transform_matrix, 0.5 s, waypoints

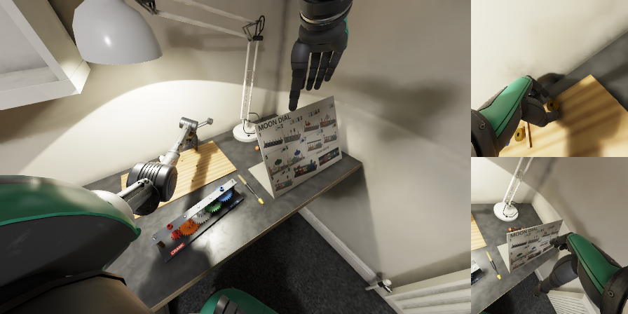R 489 85 424, 0 0 -100, 100 0 0, 96, tips 15 -12 123, 21 106 124, 4 106 125, -13 107 122, -28 104 102. L 606 583 25, -1 -1 -100, -52 -85 1, 13, tips 15 -27 125, 16 -66 126, 6 -43 74, -10 -40 66, -21 -39 60. Base. Camera 132 41 560, 63 38 -68, 47 -88 -6
right matrix: 0.000 1.000 -0.004 0.489 1.000 0.000 -0.002 0.085 -0.002 -0.004 -1.000 0.424; gripper: 0.096; thumb: 0.015 -0.012 0.123; index: 0.021 0.106 0.124; middle: 0.004 0.106 0.125; ring: -0.013 0.107 0.122; little: -0.028 0.104 0.102
left matrix: 0.854 -0.521 -0.010 0.606 -0.521 -0.854 -0.008 0.583 -0.004 0.012 -1.000 0.025; gripper: 0.013; thumb: 0.015 -0.027 0.125; index: 0.016 -0.066 0.126; middle: 0.006 -0.043 0.074; ring: -0.010 -0.040 0.066; little: -0.021 -0.039 0.060
base: 0.000 0.000 0.000

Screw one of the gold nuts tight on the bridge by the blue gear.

right matrix: 0.000 1.000 -0.002 0.489 1.000 0.000 -0.001 0.085 -0.001 -0.002 -1.000 0.424
left matrix: 0.854 -0.521 -0.010 0.607 -0.521 -0.854 -0.008 0.583 -0.004 0.012 -1.000 0.025; gripper: 0.000; thumb: 0.016 -0.040 0.121; index: 0.018 -0.052 0.121; middle: 0.006 -0.043 0.069; ring: -0.010 -0.040 0.061; little: -0.020 -0.039 0.056
